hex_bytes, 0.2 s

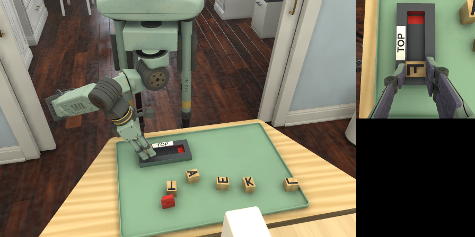R -102 699 669, 37 93 7, 20 0 -98, 35. Base. Camera 750, 0 65 76, 100 0 0

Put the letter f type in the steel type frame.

7FB8018047FA8087F0999800800800
